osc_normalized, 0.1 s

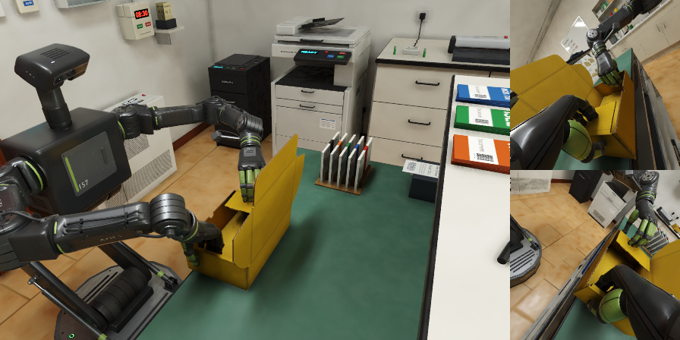R 547 -119 841, 1 -10 -99, -6 99 -10, 4, tips 16 39 123, 19 58 125, 4 58 124, -12 56 121, -27 57 109. L 559 118 877, 20 -38 -90, -41 81 -43, 44, tips 15 -20 124, 20 -78 125, 4 -81 125, -13 -78 122, -27 -80 109. Base. Camera 966 -601 1460, -40 76 -52, 90 44 -5

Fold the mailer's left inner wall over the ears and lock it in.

[0.000, 0.000, 0.000, 0.000, 0.000, 0.000, 1.00, 0.000, 0.000, 0.000, 0.000, 0.000, 0.000, 0.000, 0.000, 0.000, 0.000, 0.000, 0.000, 0.000, 0.000, 0.000, -0.001, -0.005, -0.011, 0.005, 0.002, -0.107, -0.03, 0.000, 0.024, 0.001, 0.003, -0.009, 0.000, 0.000, 0.000, 0.000, 0.000, -0.007, 0.000, 0.000, -0.007, 0.000, 0.000, 0.000, 0.000]
